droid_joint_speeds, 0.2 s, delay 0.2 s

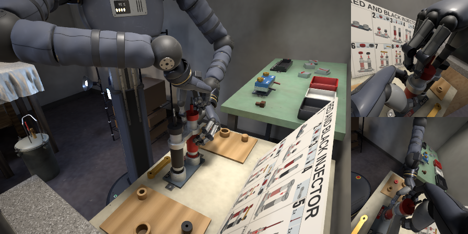R joints 69 23 -92 92 97 -54 -48, 428 41 193, 0 0 -100, -32 95 0, 48, tips 15 15 125, 23 78 126, 6 78 126, -10 40 65, -21 40 59. L joints 9 41 -56 104 -6 -15 107, 427 47 104, 7 -82 -57, -100 -9 0, 30, tips 16 -23 124, 25 -68 126, 7 -69 125, -10 -43 56, -22 -41 51. Torso joints 839. Base. Camera 883 -253 475, -78 41 -47, 49 87 -6

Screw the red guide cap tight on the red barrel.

[0.16, -0.73, -0.13, -0.94, 0.26, -1.32, -2.00, 0.50, 0.000, 0.000, 0.000, 0.000, 0.000, 0.000, 0.000, 0.000, 0.000, 0.000, 0.000, 0.000, 0.000, 0.000, 0.000, 0.00, 0.00, 0.00, 0.01, 0.00, -0.01, 0.00, 0.84, 0.000, 0.000, 0.000, 0.000, 0.000, 0.000, 0.000, 0.000, 0.000, 0.000, 0.000, 0.000, 0.000, 0.000, 0.000, -0.002, 0.000, 0.000, 0.00]
